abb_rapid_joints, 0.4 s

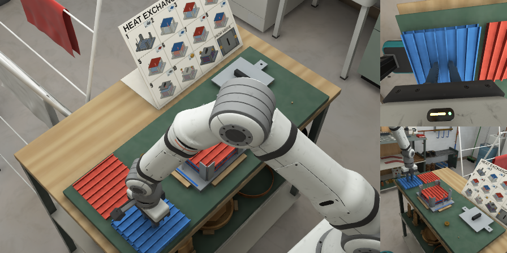R joints -32 41 111 0 28 -62, 484 264 889, 0 0 -100, 100 8 0, 23. Torso joints 576. Base. Camera -12 539 2047, 46 -38 -80, -65 -76 -1
MoveAbsJ [-32.0,41.4,110.8,-0.1,27.6,-62.4], vmax, fine, tool0;
g_MoveTo 23.2;
Set_torso [576.2];
Set_base [0.0,0.0,0.0];

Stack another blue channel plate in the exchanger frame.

MoveAbsJ [-31.5,35.6,111.3,-0.2,32.7,-54.3], vmax, fine, tool0;
g_MoveTo 13.2;
Set_base [0.2,0.0,0.0];
